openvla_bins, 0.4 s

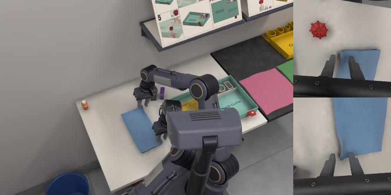R -20 39 1539, -16 68 72, -89 21 -40, 30. L 71 194 1415, -16 67 72, -89 21 -39, 30. Base. Camera 1274, -2 -62 -79

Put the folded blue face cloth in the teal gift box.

131 114 112 131 131 126 79 131 114 111 129 131 126 79 128 128 128
